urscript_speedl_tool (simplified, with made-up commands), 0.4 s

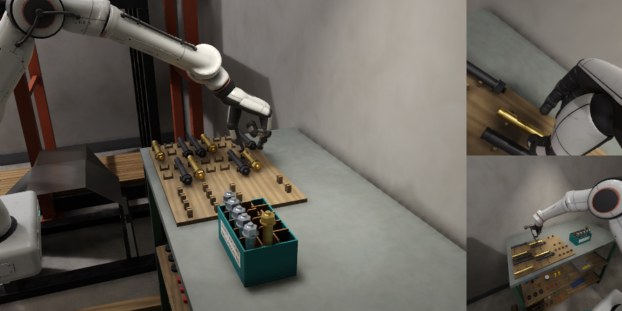R 40 479 1188, 1 100 0, 95 -1 31, 22, tips 22 36 176, 21 97 178, 9 62 105, -14 57 94, -30 56 84. Base. Camera 553, -1 40 92, 100 3 0

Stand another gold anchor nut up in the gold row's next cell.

speedl(in_tool([-0.005, 0.001, 0.000, 0.00, 0.00, 0.00]), a=5)
rq_move(214)
set_thumb([0.000, 0.000, 0.000])
set_index([0.000, 0.000, 0.000])
set_middle([0.000, 0.000, 0.000])
set_ring([0.000, 0.000, 0.000])
set_little([0.000, 0.000, 0.000])
set_base([0.000, 0.000, 0.000])
